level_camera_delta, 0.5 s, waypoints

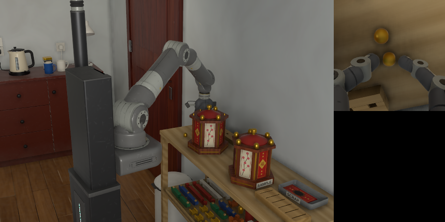R 197 799 2011, 0 100 0, -7 0 100, 29, tips 0 -28 176, 30 124 157, 0 24 178, -30 124 157. Base. Camera 826, 0 33 94, 100 0 0

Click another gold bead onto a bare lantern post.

R500500500500500500474t500507500i500500500m500491500r500499501 B500500500
